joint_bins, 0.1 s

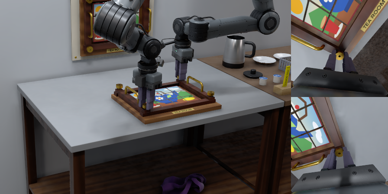R joints -11 20 -56 113 66 -91 110, 221 -107 58, 0 0 -100, 88 -47 0, 24. L joints -17 55 -46 127 -50 -64 -159, 120 229 58, 0 0 -100, -100 1 0, 24. Torso joints 536. Base. Camera -885 1431 707, 60 -71 -37, -76 -65 3

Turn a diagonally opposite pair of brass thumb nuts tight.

129 128 127 128 130 128 131 99 129 127 128 128 123 129 128 99 128 128 128 128
